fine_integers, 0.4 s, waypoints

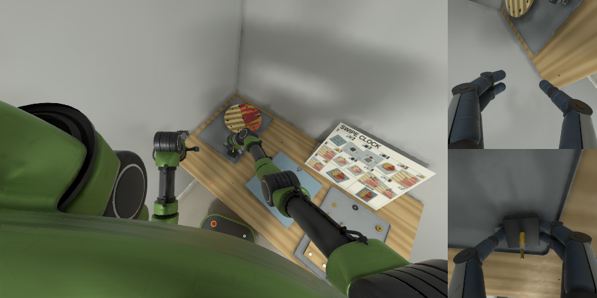R 548 127 876, 0 0 -100, -14 -99 0, 51, tips 0 -34 145, 12 33 146, -12 33 146. L 404 330 1112, 70 24 -67, -64 -21 -74, 55, tips 0 37 145, 12 -35 147, -12 -35 147. Base. Camera 93 23 1809, 43 16 -89, 34 -94 0
54798,12670,87589,-31300,2213,48,5067,0,-3435,14509,1152,3345,14649,-1151,3338,14649,40438,33038,111234,-19415,13933,-6164,5519,0,3691,14531,1152,-3539,14675,-1151,-3539,14675,0,0,0

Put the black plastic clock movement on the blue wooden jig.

54761,12668,88701,-31312,2078,53,3567,0,-1815,14142,1152,1989,14375,-1151,2032,14375,40426,33024,111243,-19409,13939,-6147,5581,0,3666,14541,1152,-3576,14679,-1151,-3576,14679,-6,-5,1
